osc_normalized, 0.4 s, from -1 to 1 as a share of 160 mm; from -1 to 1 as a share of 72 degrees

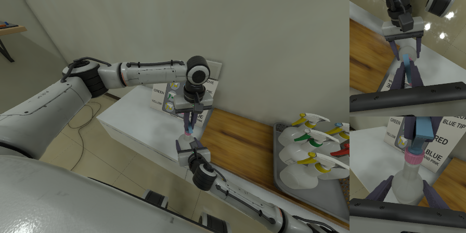R 464 69 445, 73 39 -56, 46 -89 -1, 88. L 459 66 585, 1 0 -100, -47 88 0, 15. Base. Camera 145 25 999, 63 21 -74, 32 -95 0

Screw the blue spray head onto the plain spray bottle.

[0.003, -0.001, 0.003, 0.000, 0.000, 0.000, -0.29, 0.000, 0.002, -0.003, 0.000, 0.003, -0.641, 1.00, 0.000, 0.000, 0.000]
